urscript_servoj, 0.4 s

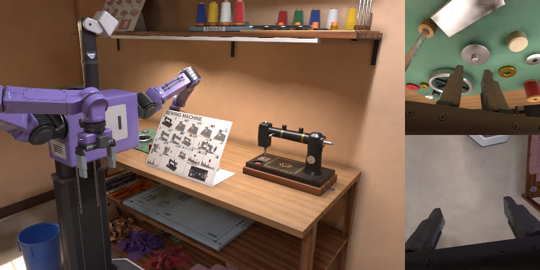R joints 151 58 49 129 -28 -101 90, 368 -210 1036, 0 0 -100, 0 100 0, 94. L joints 150 61 -110 91 47 -67 117, -175 613 873, -29 -35 -89, 76 -65 0, 30. Torso joints 708. Base. Camera 1243 -772 1445, -60 74 -29, 78 63 1
servoj([2.6334, 1.0189, 0.8549, 2.2570, -0.4886, -1.7679, 1.5621]) # right
rq_move(0) # right
servoj([2.6108, 1.0660, -1.9242, 1.5927, 0.8236, -1.1690, 2.0388]) # left
rq_move(173) # left
set_torso([0.708])
set_base([0.000, 0.000, 0.0000])

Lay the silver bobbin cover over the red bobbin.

servoj([2.6103, 1.1055, -1.9087, 1.6081, 0.8212, -1.0990, 2.0050]) # left
set_base([0.000, 0.000, -0.0001])
